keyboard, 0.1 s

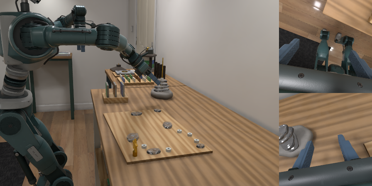R 89 268 1284, 70 71 12, 16 0 -99, 54. L -336 136 1519, 0 100 0, 40 0 -92, 110. Base. Camera 387, 0 25 97, 100 -2 0

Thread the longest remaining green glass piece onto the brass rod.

R> a2 f3 s22 e4
